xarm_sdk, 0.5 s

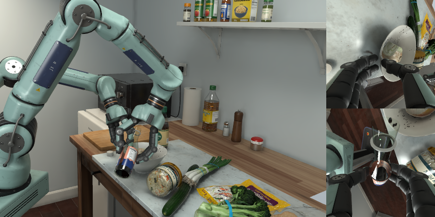R 233 -530 149, -26 37 -89, 26 -86 -43, 46, tips 0 -37 176, 15 31 178, -15 32 177. L 468 -447 83, -28 -50 -82, -41 -71 57, 6, tips 0 12 176, 15 -16 178, -15 -16 178. Camera -730 -817 554, 95 18 -24, 20 -98 5
right.set_servo_cartesian([233.5, -529.6, 148.8, -154.0, 7.6, 20.2])
right.set_gripper_position(258)
right.move_thumb(0.0, -37.1, 176.1)
right.move_index(15.2, 30.8, 177.6)
right.move_middle(-15.2, 32.4, 177.5)
left.set_servo_cartesian([468.2, -447.4, 83.0, 145.1, 0.0, -29.8])
left.set_gripper_position(32)
left.move_thumb(0.0, 12.0, 176.2)
left.move_index(15.2, -16.1, 178.0)
left.move_middle(-15.2, -16.3, 178.0)

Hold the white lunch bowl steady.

right.set_servo_cartesian([238.7, -529.1, 125.2, -146.3, 26.5, 22.5])
right.set_gripper_position(175)
right.move_thumb(0.0, -21.8, 172.3)
right.move_index(15.2, 19.7, 175.1)
right.move_middle(-15.2, 21.1, 174.9)
left.set_servo_cartesian([467.9, -447.8, 83.0, 145.1, 0.0, -29.9])
left.set_gripper_position(0)
left.move_thumb(0.0, 5.7, 173.7)
left.move_index(15.2, -7.2, 175.0)
left.move_middle(-15.2, -11.4, 176.5)
